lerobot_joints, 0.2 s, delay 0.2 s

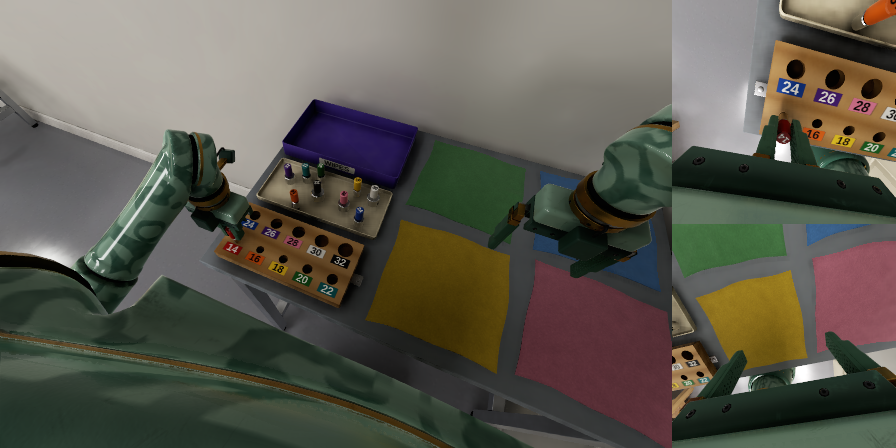R joints 115 40 -122 117 -108 79 -129, 412 -181 182, 0 0 -100, -1 -100 0, 110. L joints -3 31 4 129 147 158 130, 307 336 66, 0 0 -100, 0 -100 0, 17. Torso joints 357. Base. Camera 122 27 578, 48 20 -86, 39 -92 0
{"right_j1.pos": 114.8, "right_j2.pos": 40.2, "right_j3.pos": -121.9, "right_j4.pos": 117.5, "right_j5.pos": -108.1, "right_j6.pos": 78.6, "right_j7.pos": -129.4, "right_grip.pos": 100, "left_j1.pos": -2.6, "left_j2.pos": 31.2, "left_j3.pos": 3.5, "left_j4.pos": 128.9, "left_j5.pos": 147.0, "left_j6.pos": 157.5, "left_j7.pos": 130.3, "left_grip.pos": 16, "t1.pos": 357.1, "forward.pos": 0.0, "left.pos": 0.0, "turn_left.pos": 0.0}

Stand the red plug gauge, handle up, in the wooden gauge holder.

{"right_j1.pos": 114.8, "right_j2.pos": 40.2, "right_j3.pos": -121.9, "right_j4.pos": 117.5, "right_j5.pos": -108.1, "right_j6.pos": 78.6, "right_j7.pos": -129.4, "right_grip.pos": 100, "left_j1.pos": -3.2, "left_j2.pos": 28.9, "left_j3.pos": 4.0, "left_j4.pos": 127.6, "left_j5.pos": 146.2, "left_j6.pos": 155.2, "left_j7.pos": 129.7, "left_grip.pos": 13, "t1.pos": 357.1, "forward.pos": -0.1, "left.pos": 0.1, "turn_left.pos": 0.0}
